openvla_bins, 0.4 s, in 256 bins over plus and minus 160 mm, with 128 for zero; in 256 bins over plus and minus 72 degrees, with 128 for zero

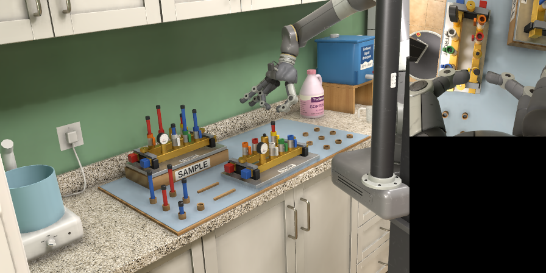R 248 -96 1576, -27 96 1, -71 -21 67, 27, tips 0 -26 158, 30 123 159, 0 24 160, -30 125 157. Camera 1502, -9 -95 -31

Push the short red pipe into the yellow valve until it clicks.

127 129 128 159 144 105 45 128 128 128 128 128 128 128 128 128 128 128 128
